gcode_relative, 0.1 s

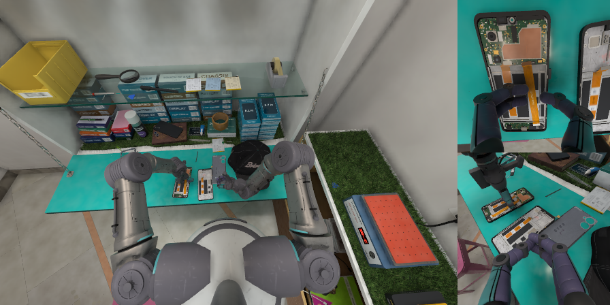R 324 23 838, 47 63 -61, 80 -60 0, 0, tips 0 -4 95, 8 -1 96, -8 -1 96. L 361 186 764, 6 0 -100, -21 -98 -2, 12, tips 0 12 84, 8 -11 84, -8 -11 84. Camera 48 -4 1528, 52 -3 -86, -6 -100 0

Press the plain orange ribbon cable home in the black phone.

T1 G91 G1 X-1.3 Y20.9 Z-4.2 A1.0 B-0.8 C2.0 S0.0
T2 G91 G1 X9.5 Y0.5 Z-1.7 A0.0 B-0.2 C-0.2 S11.4
